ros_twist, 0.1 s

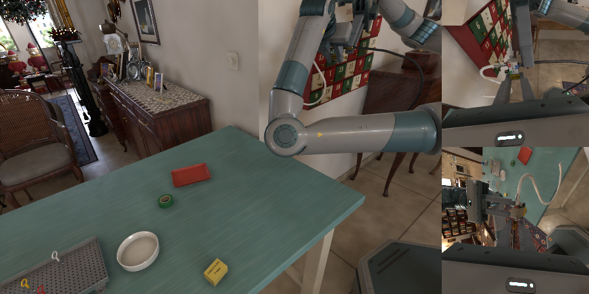R 482 202 426, -32 70 -64, 22 -60 -77, 20. L 504 237 392, 28 -74 -62, -92 -39 4, 24. Camera -71 964 580, 78 -35 -51, -46 -88 -9

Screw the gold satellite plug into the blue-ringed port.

right_twist: {linear: {x: 0.008, y: 0.003, z: 0.000}, angular: {x: 0.00, y: 0.00, z: 0.00}}
right_gripper: {position: 0.017}
left_twist: {linear: {x: 0.003, y: -0.003, z: -0.001}, angular: {x: 0.00, y: 0.00, z: 0.00}}
left_gripper: {position: 0.001}
